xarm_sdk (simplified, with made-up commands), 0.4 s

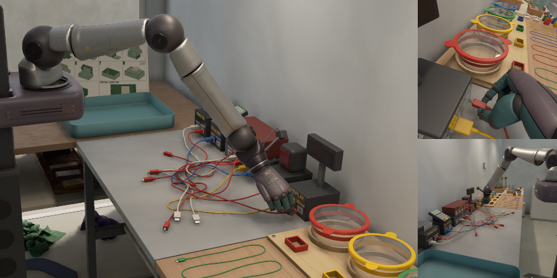R 615 -419 33, 42 -2 -91, -4 -100 0, 4, tips 15 30 124, 16 54 126, 7 45 63, -10 43 57, -22 41 52. Base. Camera -230 -1652 799, 41 84 -36, 91 -42 4
arm.set_servo_cartesian([615.1, -419.3, 32.7, -179.9, -24.7, -2.6])
arm.set_gripper_position(35)
arm.move_thumb(15.3, 30.4, 124.2)
arm.move_index(16.3, 53.8, 125.7)
arm.move_middle(6.6, 44.9, 63.5)
arm.move_ring(-10.0, 43.2, 56.7)
arm.move_little(-21.9, 41.0, 51.8)
base.move(0.0, 0.0, 0.0)

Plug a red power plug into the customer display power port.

arm.set_servo_cartesian([623.6, -419.8, 33.0, -179.8, -25.1, -2.6])
arm.set_gripper_position(0)
arm.move_thumb(15.7, 40.4, 121.9)
arm.move_index(17.9, 44.7, 122.7)
arm.move_middle(6.6, 44.9, 63.3)
arm.move_ring(-10.0, 43.3, 56.4)
arm.move_little(-21.6, 41.0, 51.8)
base.move(-0.1, 0.0, 0.0)
